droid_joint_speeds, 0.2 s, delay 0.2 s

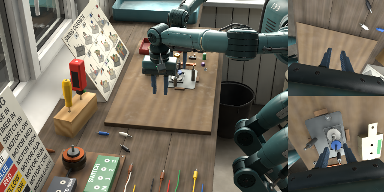R joints 89 15 -95 86 89 -84 -18, 468 -10 72, 0 1 -100, 100 -1 0, 41. L joints 118 50 -124 92 -72 78 124, 493 304 142, -1 0 -100, 100 -1 -1, 27. Torso joints 291. Base. Camera 288 1635 973, 16 -83 -54, -98 -18 -2

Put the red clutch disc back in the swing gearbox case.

[0.01, 0.27, 0.03, 0.18, 0.00, -0.04, -0.09, 0.67, -0.04, 0.00, -0.02, 0.01, -0.02, -0.05, 0.01, 0.76, 0.024, 0.000, 0.000, 0.00]
